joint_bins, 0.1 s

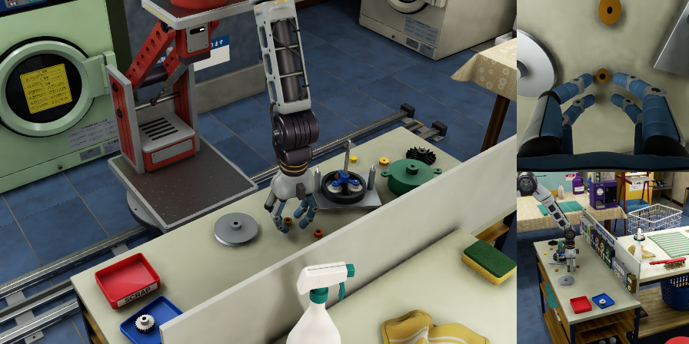R joints 13 76 75 0 29 -88, 801 -148 26, 0 0 -100, 27 96 0, 28, tips 18 -22 146, 18 22 146, -18 20 146, -18 -20 146. Torso joints 565. Base. Camera 1536 -772 911, -64 46 -61, 58 81 0

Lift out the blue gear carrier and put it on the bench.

126 119 136 128 129 132 59 128 128 128 128 128 128 128 128 128 128 128 128 128 128 128 128
